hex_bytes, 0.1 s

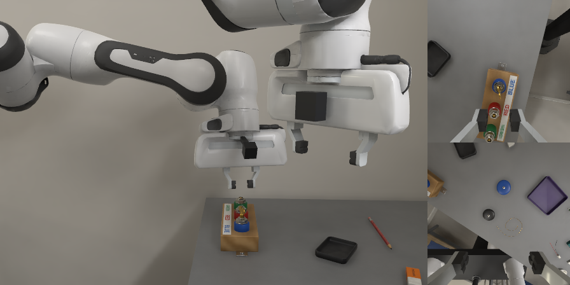R 157 110 522, 0 100 0, 62 0 -79, 80. L 60 243 807, 4 97 -25, -99 0 -14, 28. Camera 381, 0 19 98, 100 0 0

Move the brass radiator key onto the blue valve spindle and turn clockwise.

80080080080080080000081F7FC775800800800A5A
